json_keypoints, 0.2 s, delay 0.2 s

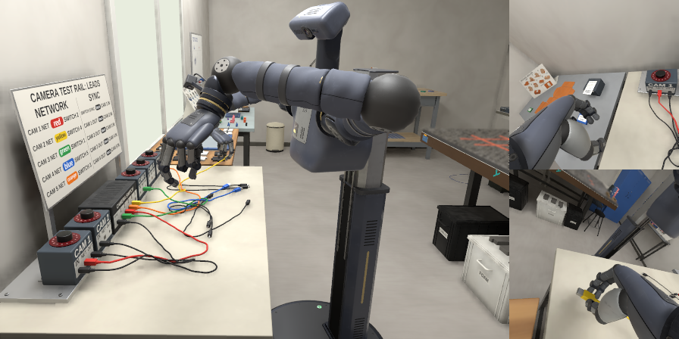R 277 -559 67, -4 -5 -100, -73 69 0, 7, tips 17 38 123, 24 61 125, 5 59 124, -10 40 59, -21 39 53. L 496 361 299, 4 -6 -100, -82 -58 0, 34, tips 15 -23 124, 24 -71 125, 7 -72 125, -10 -40 66, -22 -39 60. Base. Camera 512 1080 544, -21 -93 -31, -98 22 1
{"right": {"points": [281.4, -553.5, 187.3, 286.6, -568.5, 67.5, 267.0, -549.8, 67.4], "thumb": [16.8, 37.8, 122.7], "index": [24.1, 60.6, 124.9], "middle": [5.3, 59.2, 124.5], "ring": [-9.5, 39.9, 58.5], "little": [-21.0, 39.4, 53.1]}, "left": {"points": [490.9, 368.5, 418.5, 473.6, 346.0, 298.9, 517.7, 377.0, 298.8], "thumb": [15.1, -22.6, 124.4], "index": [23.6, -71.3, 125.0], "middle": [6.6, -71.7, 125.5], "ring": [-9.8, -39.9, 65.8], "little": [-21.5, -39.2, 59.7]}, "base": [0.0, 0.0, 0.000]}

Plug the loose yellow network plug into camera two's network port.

{"right": {"points": [339.6, -497.8, 228.7, 345.1, -509.3, 109.0, 327.2, -500.5, 109.0], "thumb": [17.1, 52.5, 117.6], "index": [21.8, 50.5, 122.0], "middle": [5.7, 50.7, 121.5], "ring": [-10.0, 41.3, 56.5], "little": [-21.1, 40.8, 51.0]}, "left": {"points": [492.6, 368.8, 417.7, 475.3, 346.3, 298.1, 519.1, 377.1, 297.9], "thumb": [14.7, -22.9, 124.2], "ring": [-9.9, -39.8, 65.7], "little": [-21.3, -39.2, 59.7]}}
